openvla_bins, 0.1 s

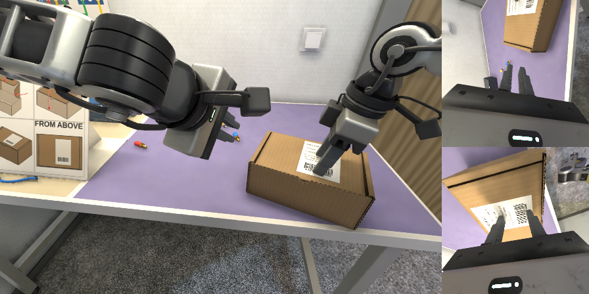R 199 26 397, -17 72 67, -45 55 -71, 46. L 15 -28 349, 43 17 89, -35 93 -1, 14. Base. Head 18 34. Camera 347, 0 -83 -56

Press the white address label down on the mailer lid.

128 123 125 126 127 129 109 128 128 128 128 128 128 32 128 128 128 128 128
